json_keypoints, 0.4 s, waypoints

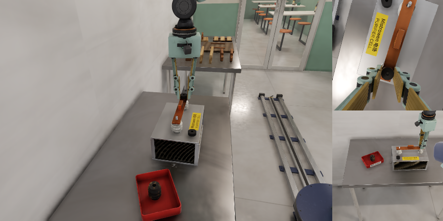R 897 87 197, 0 0 -100, 99 17 0, 30. Camera 771 916 599, 21 -84 -51, -97 -22 -3
{"arm": {"points": [897.5, 87.2, 317.1, 872.9, 82.8, 197.2, 921.9, 91.2, 197.1]}}

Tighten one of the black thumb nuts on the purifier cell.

{"arm": {"points": [897.2, 85.9, 317.5, 880.0, 95.5, 197.5, 914.0, 76.3, 197.5]}}
